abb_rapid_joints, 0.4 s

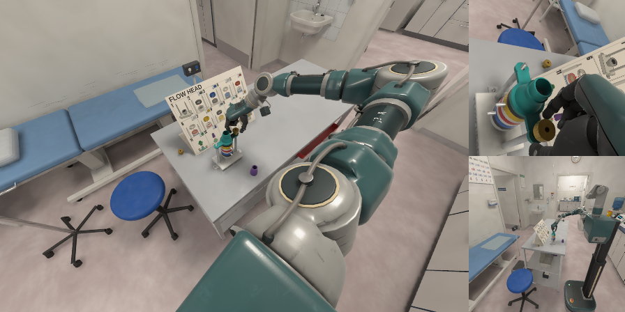R joints 63 100 -81 104 122 -45 -55, 400 -418 1025, 0 1 -100, 74 68 1, 20, tips 15 23 125, 16 71 126, 7 43 74, -10 40 66, -21 40 59. Torso joints 804. Base. Head -49 55. Camera 98 -61 1513, 37 -43 -82, -76 -65 0
MoveAbsJ [62.6,99.6,-81.2,104.3,121.8,-44.8,-55.0], vmax, fine, tool0;
g_MoveTo 19.6;
Set_thumb [14.9,22.8,124.7];
Set_index [15.5,71.3,125.5];
Set_middle [6.6,43.5,74.0];
Set_ring [-9.9,40.3,65.8];
Set_little [-21.1,39.7,59.0];
Set_torso [803.6];
Set_base [0.0,0.0,0.0];
Set_head [-49.2,55.4];

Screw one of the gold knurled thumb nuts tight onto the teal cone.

MoveAbsJ [62.5,99.6,-80.9,104.1,121.1,-45.1,-54.0], vmax, fine, tool0;
g_MoveTo 3.9;
Set_thumb [14.9,31.6,124.2];
Set_index [14.9,61.8,125.5];
Set_middle [6.6,43.8,73.7];
Set_ring [-9.9,40.1,65.8];
Set_little [-21.2,38.7,59.8];
